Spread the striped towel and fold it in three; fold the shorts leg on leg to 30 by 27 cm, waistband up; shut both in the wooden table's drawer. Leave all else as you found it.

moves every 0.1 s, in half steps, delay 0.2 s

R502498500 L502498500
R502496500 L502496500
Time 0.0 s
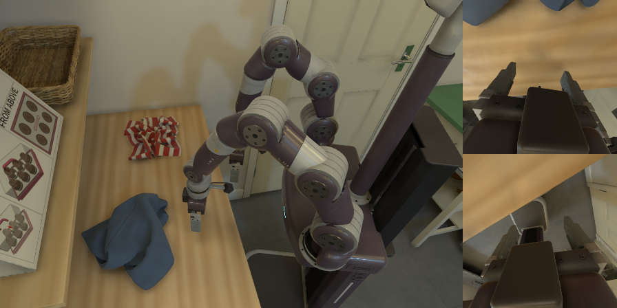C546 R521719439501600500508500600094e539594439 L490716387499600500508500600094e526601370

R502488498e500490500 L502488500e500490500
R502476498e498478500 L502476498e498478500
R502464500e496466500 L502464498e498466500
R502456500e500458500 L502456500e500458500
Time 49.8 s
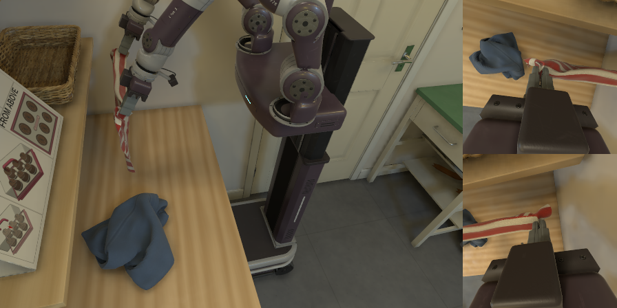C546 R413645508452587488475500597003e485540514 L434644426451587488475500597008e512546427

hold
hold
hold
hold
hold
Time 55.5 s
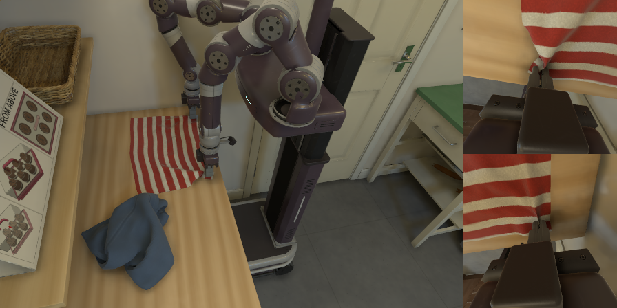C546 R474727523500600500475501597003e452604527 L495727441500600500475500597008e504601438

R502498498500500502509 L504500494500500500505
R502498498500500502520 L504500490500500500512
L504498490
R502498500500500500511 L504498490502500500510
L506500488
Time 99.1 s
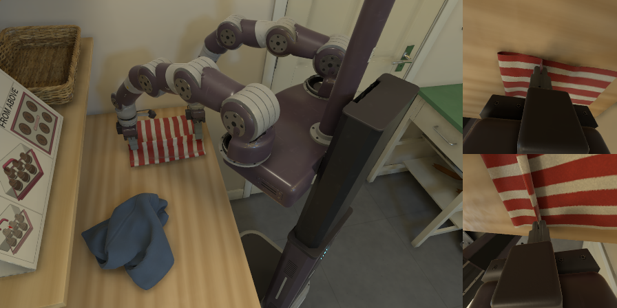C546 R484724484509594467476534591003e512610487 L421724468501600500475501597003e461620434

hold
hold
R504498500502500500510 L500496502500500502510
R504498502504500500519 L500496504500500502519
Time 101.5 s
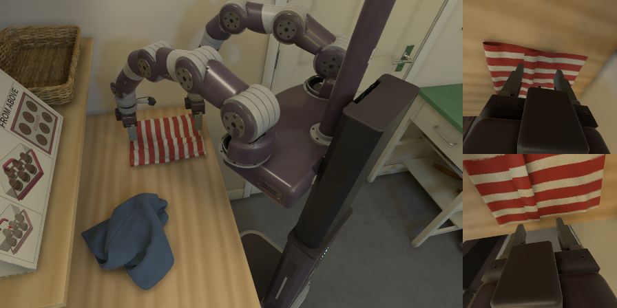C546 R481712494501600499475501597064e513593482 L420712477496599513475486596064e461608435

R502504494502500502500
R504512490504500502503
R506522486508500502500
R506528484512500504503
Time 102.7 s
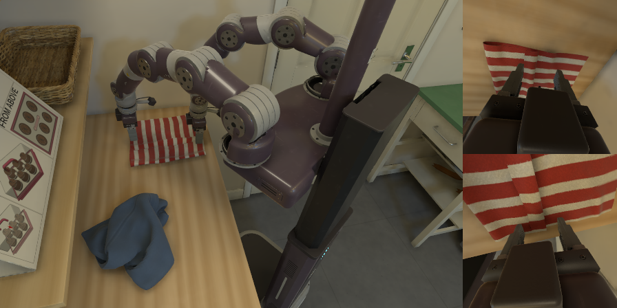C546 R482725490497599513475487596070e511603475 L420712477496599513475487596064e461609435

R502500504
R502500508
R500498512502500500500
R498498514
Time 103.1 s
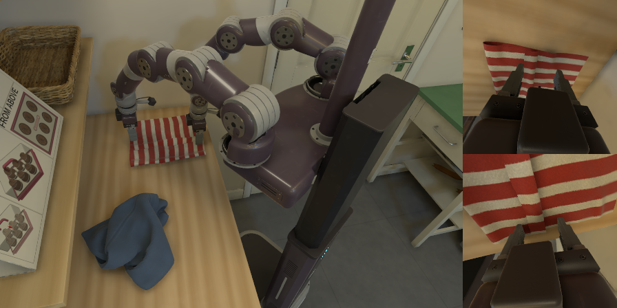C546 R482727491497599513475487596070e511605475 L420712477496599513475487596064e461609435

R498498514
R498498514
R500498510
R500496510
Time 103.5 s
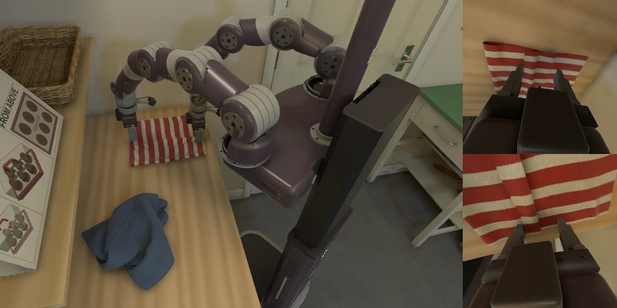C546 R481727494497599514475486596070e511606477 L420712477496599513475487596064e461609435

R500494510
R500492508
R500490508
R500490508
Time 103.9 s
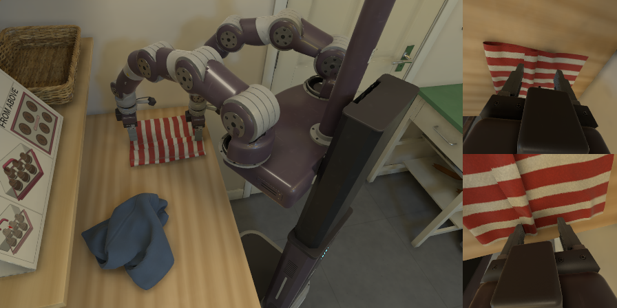C546 R481726496497599514475486596070e511606478 L420712477496599513475487596064e461609435

R500492508
R500492508
R500492510
R500492510
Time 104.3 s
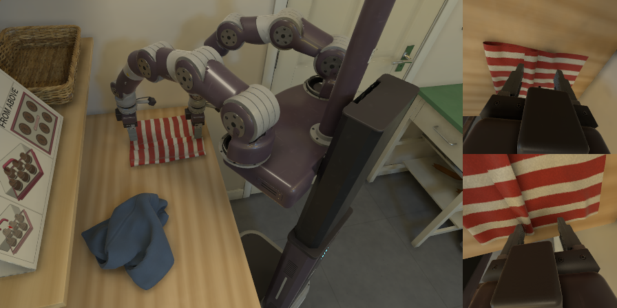C546 R480725498497599514475486596070e511605479 L420712477496599513475487596064e461609435

R500494508
R500494506
R502496506
R502496504
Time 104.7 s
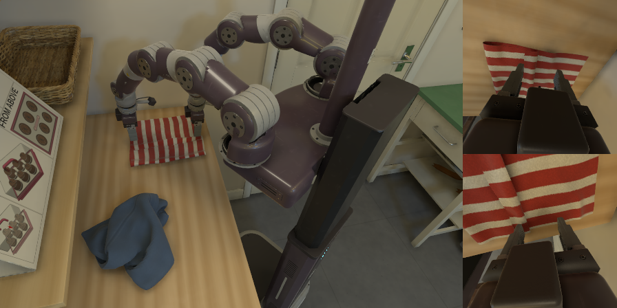C546 R480723500497599514475486596070e512604480 L420712477496599513475487596064e461609435

hold
hold
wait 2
R504496496
R506492494502500502500
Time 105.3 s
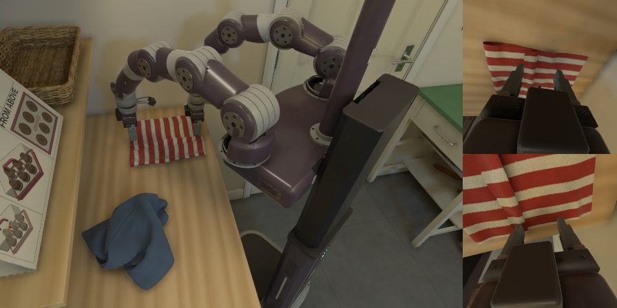C546 R479723500497599514475486596070e512604481 L420712477496599513475487596064e461609435

R506488490504500502500
R508486486506500502500
R510488482508500502500
R510490478508500502500
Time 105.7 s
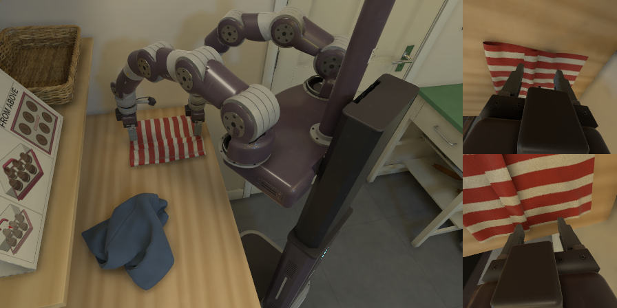C546 R480722499496599515475484596070e512602480 L420712477496599513475487596064e461609435

R510494474
R510500472
R510504474
R510508478500500500500
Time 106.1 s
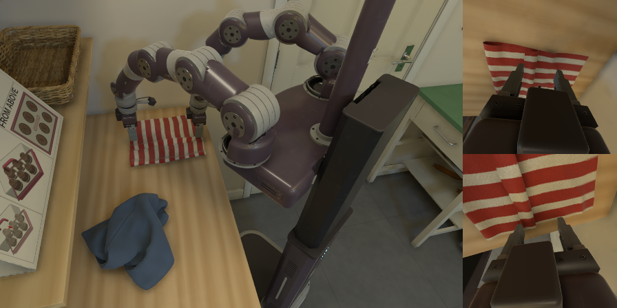C546 R481720494495598520475479595070e513600475 L420712477496599513475487596064e461609435

R506510486
R504514494
R504516498
R504518498
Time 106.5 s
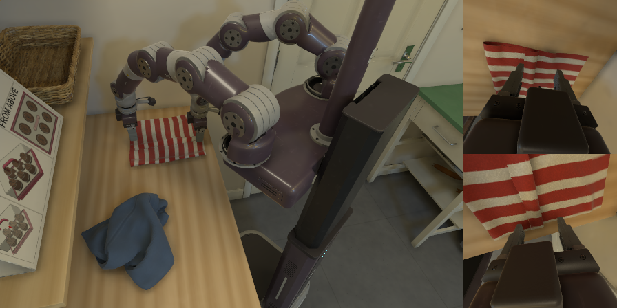C546 R482722491495598520475479595070e513601472 L420712477496599513475487596064e461609435

R504514500
R502508500
R502504504
R500500506
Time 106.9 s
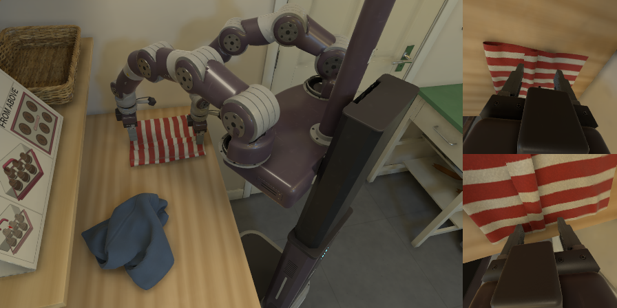C546 R483726490495598520475479595070e513605472 L420712477496599513475487596064e461609435

R500498510
R500498512
R500498512
R500498512
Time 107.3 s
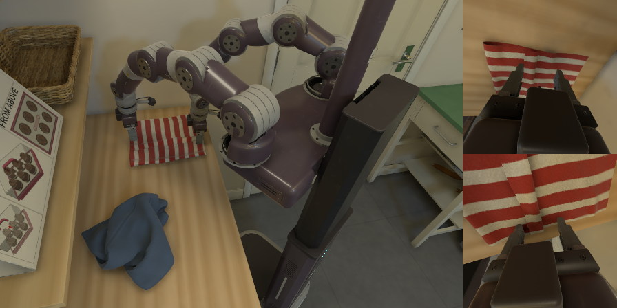C546 R482726492495598520475479595070e513606473 L420712477496599513475487596064e461609435

R500498512
R500498510
R498498510
R498498510
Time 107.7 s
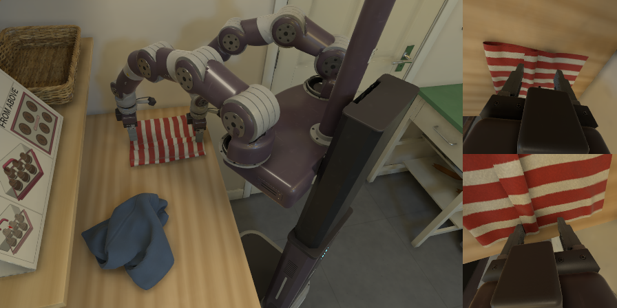C546 R482726495495598520475480595070e512606475 L420712477496599513475487596064e461609435

R500498510
R500498510
R500496508
R500496508
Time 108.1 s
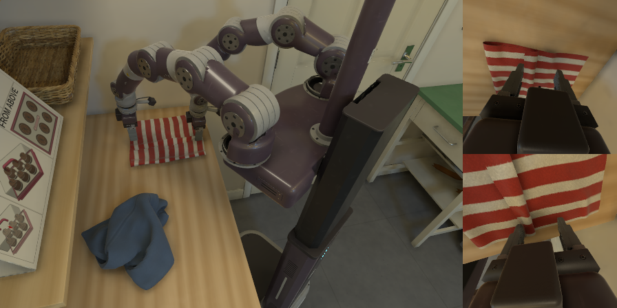C546 R481726497495598520475480595070e512606476 L420712477496599513475487596064e461609435

R502496506
R502498504
hold
hold
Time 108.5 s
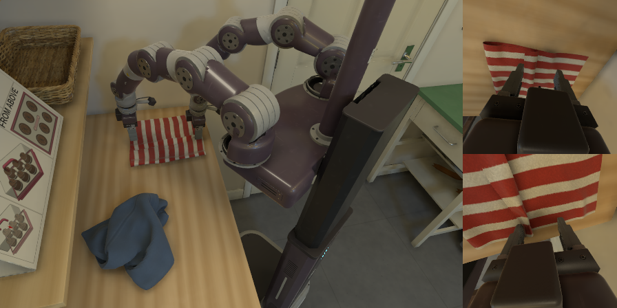C546 R481726498495598520475480595070e512606477 L420712477496599513475487596064e461609435

hold
R502498502
R502498504500500500494
R502498506
R502498506502500500491
R502498506
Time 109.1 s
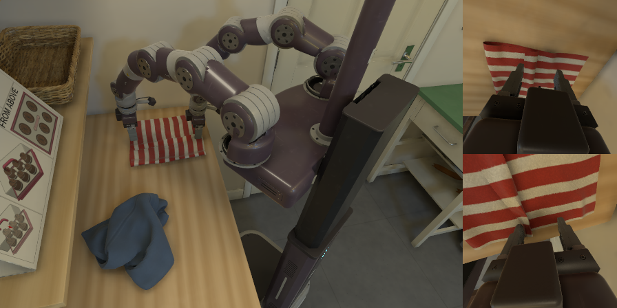C546 R480726499495598520475480595068e512606478 L420712477496599513475487596064e461609435

R502498506500500500490
hold
R502500500498500500481
R502500498496500500500
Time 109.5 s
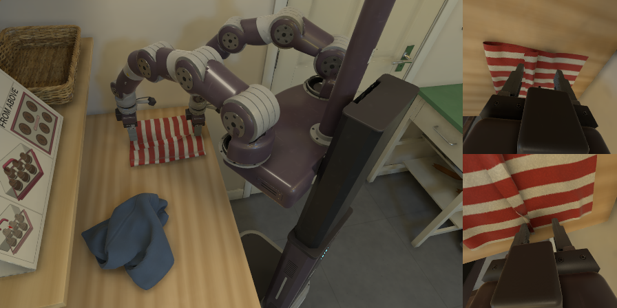C546 R480726501495598520475479595049e512607479 L420712477496599513475487596064e461609435

R502500498494500500500
hold
hold
hold
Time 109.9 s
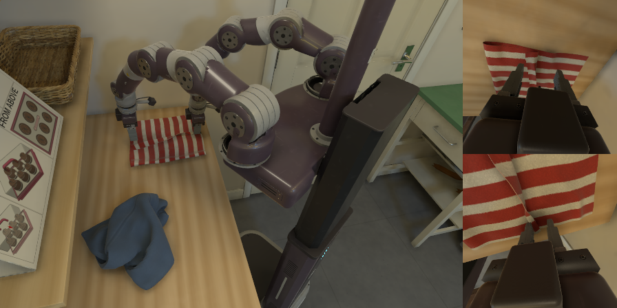C546 R480726501495598518475482595030e512607480 L420712477496599513475487596064e461609435

R504500500498500500500
R504502500494500498496
R504502500490500496500
R504504498488500496500
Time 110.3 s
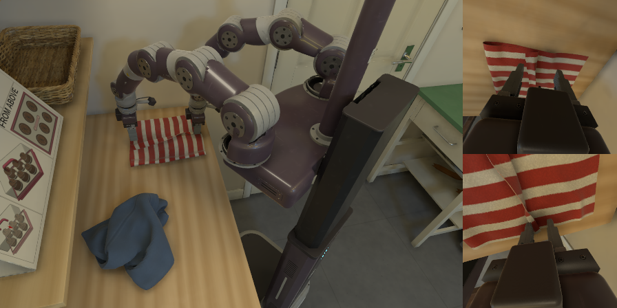C546 R480726501495599516475483595030e512607480 L420712477496599513475487596064e461609435

R502502496490500498500
hold
hold
R504500500500500500493
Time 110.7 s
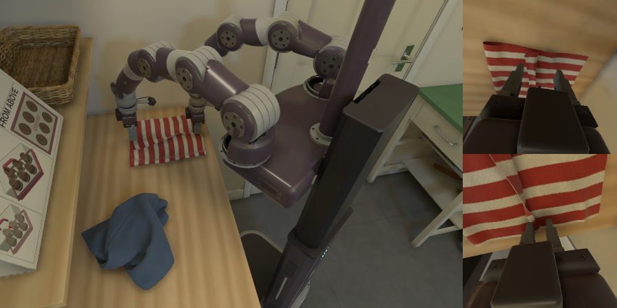C546 R480727500498600509475491596026e511607483 L420712477496599513475487596064e461609435

hold
R502500498
R502500498
R502500498502500500494
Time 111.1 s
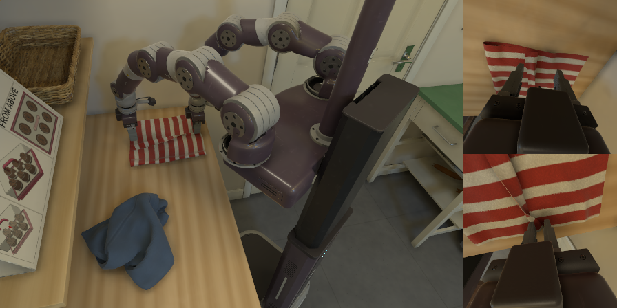C546 R480727500498600508475491596019e512607483 L420712477496599513475487596064e461609435

R504498498
R502498496500500500496
R504498492
R504498490500500500497
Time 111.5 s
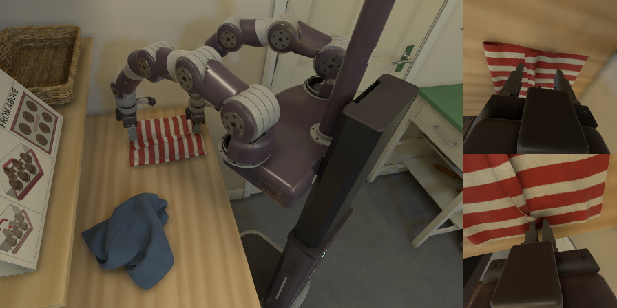C546 R480727500498600509475491596013e511608483 L420712477496599513475487596064e461609435

R504498490
R504498492
R504498492
R504498494
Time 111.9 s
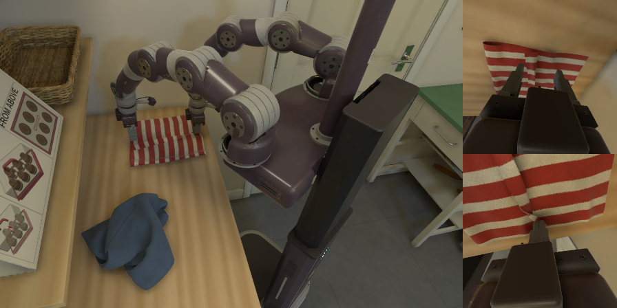C546 R481727498498600509475491596000e511607482 L420712477496599513475487596064e461609435

hold
hold
hold
hold
hold
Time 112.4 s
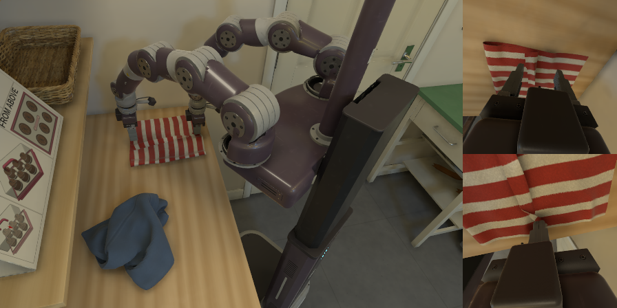C546 R481727497498600509475491596000e511607481 L420712477496599513475487596064e461609435

hold
R502498496498498500500 L504494490500500500497
R500496492498494502500 L508492482500500500490
R498496490496490502500 L510490470498500500500
R496494488494486500500 L514488460496500498492
R492496486492482500500 L516486452494500498500
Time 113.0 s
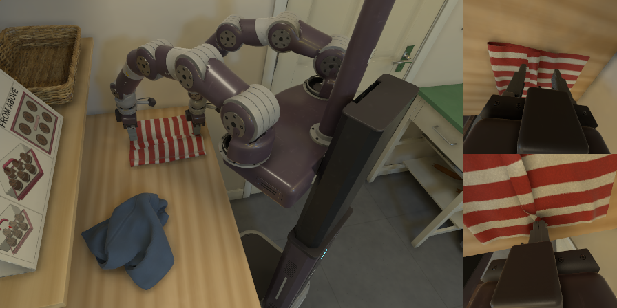C546 R481727496497600508472492596000e511607481 L420711475496599513475487596054e461607434

R490494484492480502500 L518484448492500498489
R488496484492478502500 L516486446492500498500
R486498486494478502500 L516486446494500498488
R484500488496480502500 L518488442494500498500
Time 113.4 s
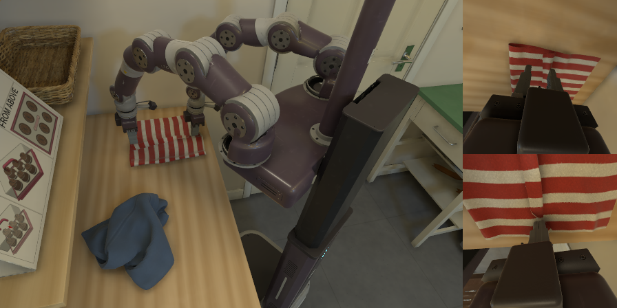C546 R479727493496600502460497591000e511606481 L423709464497600509475491596035e460599431

R482500488498482504500 L518488442494500498488
R478500490500482506500 L518490444492500498500
R478500490500482506500 L518490446492500498489
R478500490500482506500 L516492458494500498500
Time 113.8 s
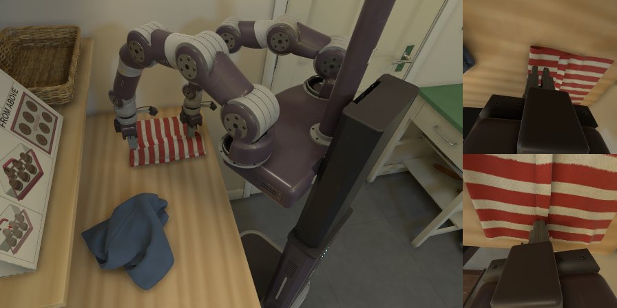C546 R474727491495600498447498585000e510608480 L426707452498600505475495597011e460593427

R478500490500484506500 L510494470494500498500
R474498492 L508498480
R474498492500498504500 L506498486
R472498492498500506500 L506498488
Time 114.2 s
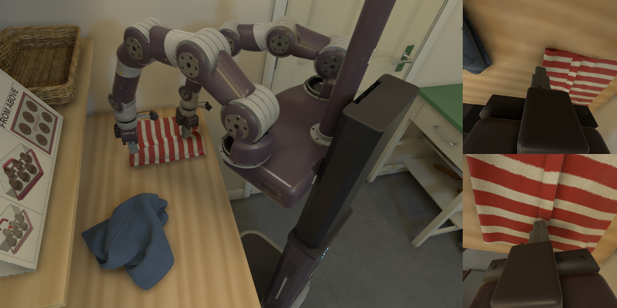C546 R469727489491600498437496577000e509610479 L428706444499600501475499597000e459589423

R472498492498500506500 L506498488
R472498492498500506500 L506498490
R470496492500500506500 L504498492
R470498492498500506500 L504498494
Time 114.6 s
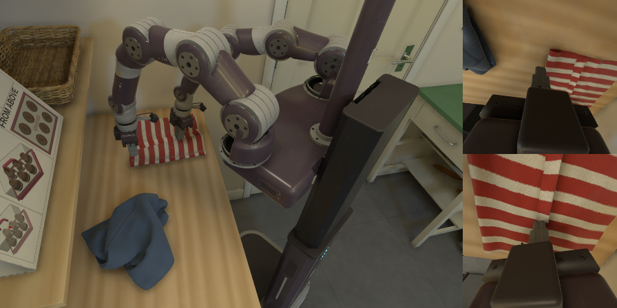C546 R462727487488599497437495577000e509613477 L429706442500600500475499597000e459588422

R470496492498500506500 L504498494
R474498492 L504496494
R474498492500500506500 L504496496
R476498492498500506500 L504498496
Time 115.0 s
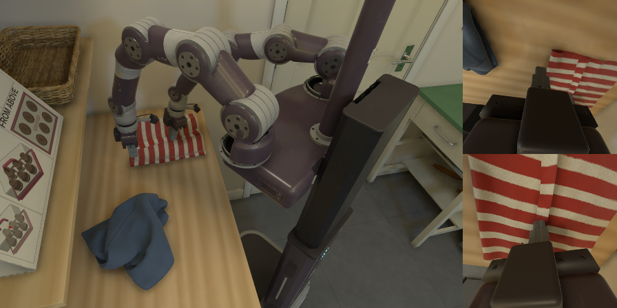C546 R456727486485599496437494577000e508617476 L429706440500600500475500597000e459588421

R480496494498500506500
R482496496500500506500 L504498498
R486498498500500506500
R488498502
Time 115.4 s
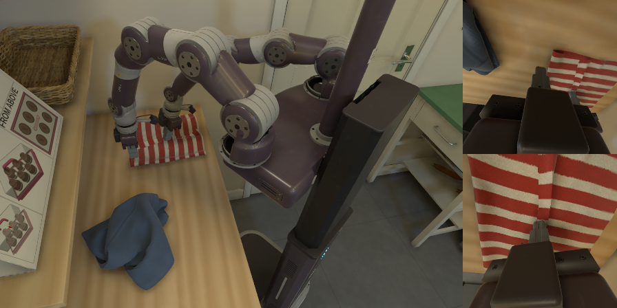C546 R450727484481598495437492577000e508620475 L429706439500600500475500597000e459587421

R490496508498500504500
R492494510
R494494512
R496496512
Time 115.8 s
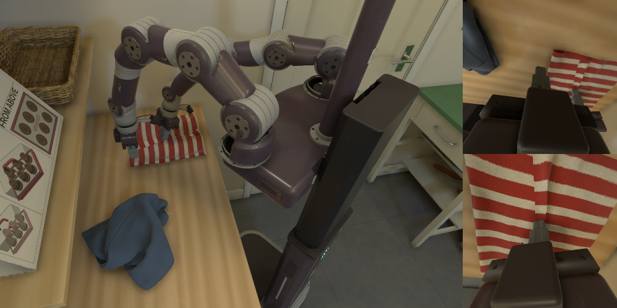C546 R447727485479598494438491578000e509623475 L429706439500600500475500597000e459587421

R500498508
R500496504500500502500
hold
hold
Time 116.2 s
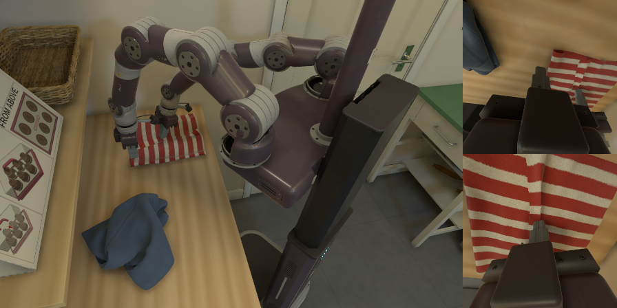C546 R446727487478597494437491577000e509625476 L429706439500600500475500597000e459587421

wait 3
R504496500
hold
R502496500
hold
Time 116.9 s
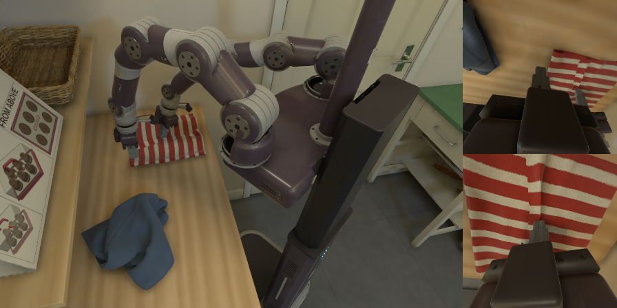C546 R446727487478597494437491577000e509624476 L429706439500600500475500597000e459587421

hold
R506492500502504498500
R506484500502508498500
R508478500504512496500
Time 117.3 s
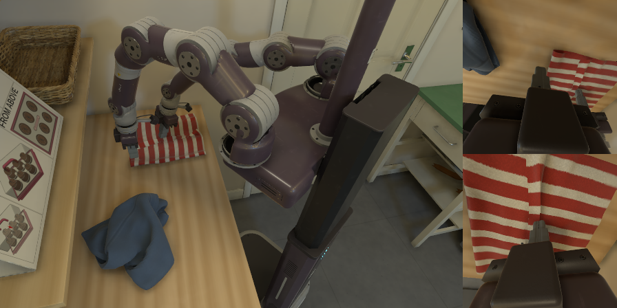C546 R446726487478597494438491578000e509624476 L429706439500600500475500597000e459587421

R516476500506516492509
R520476500508520492500
R524476500510522492522
R530480498510522492500
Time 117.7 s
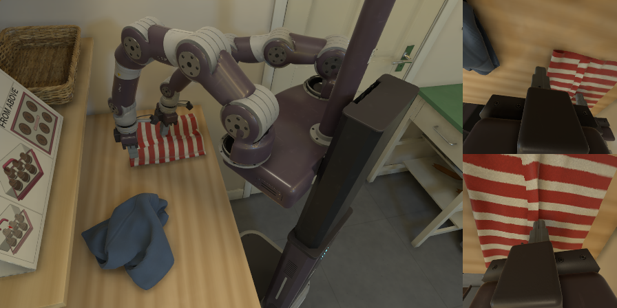C546 R448722487482598500445490583000e508619474 L429706439500600500475500597000e459587421

R538482494510524494531
R546484488512524494500
R554486486512524494510
R554490486510522494500
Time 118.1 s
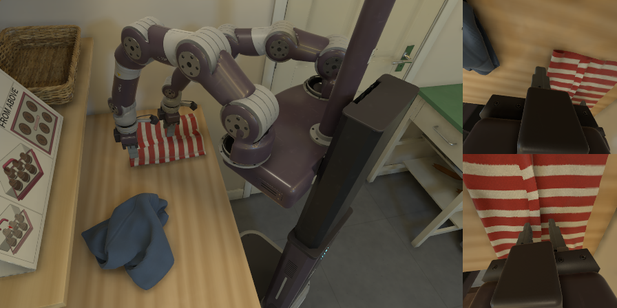C546 R454718486487599510460486590036e507610471 L429706439500600500475500597000e459587421

R550494486508518494504
R540496488506514496500
R532498492504510496500
hold
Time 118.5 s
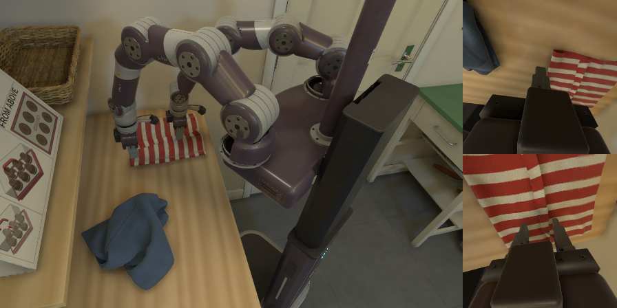C546 R464717483493598518472480594050e507603467 L429706439500600500475500597000e459587421

hold
hold
R504498500
R504500500
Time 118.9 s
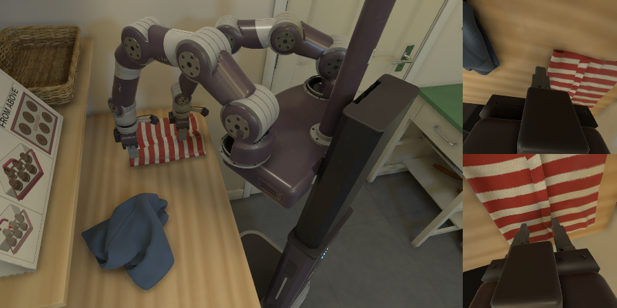C546 R466717483495598520475479595050e507601465 L429706439500600500475500597000e459587421

R500504504
R496510508
R492516514
R490522516502502500500
R492526514
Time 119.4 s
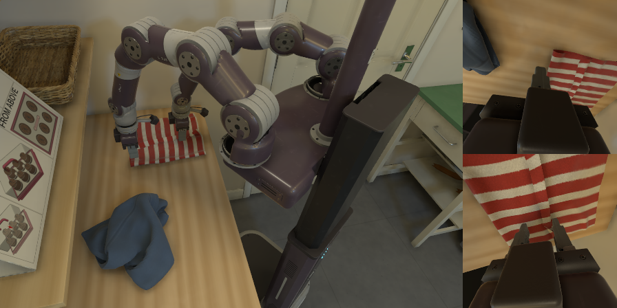C546 R466718484495598520475480595050e507603466 L429706439500600500475500597000e459587421

R496526510
R500524506
R502520504
R502510506
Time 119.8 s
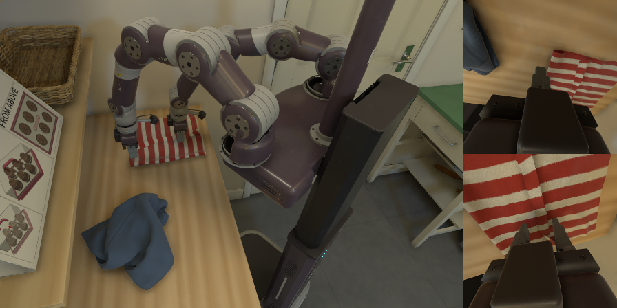C546 R464724486496598521476479595050e507610467 L429706439500600500475500597000e459587421

R498502510
R498500512
R498498516
R498498518
